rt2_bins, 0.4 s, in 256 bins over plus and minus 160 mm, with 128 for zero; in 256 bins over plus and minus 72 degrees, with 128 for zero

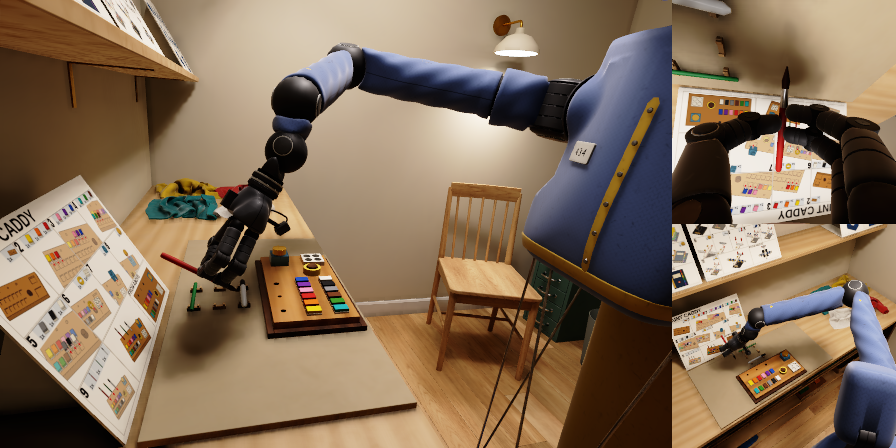R 860 -1 928, 49 26 -83, -31 94 11, 2, tips 0 -14 159, 15 11 160, -15 10 160. Base. Camera 740 645 1237, -15 -94 -30, -99 13 8

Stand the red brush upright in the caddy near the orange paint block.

0 103 121 141 176 138 72 255 128 128 128 128 128 128 128 128 128 128 128 128
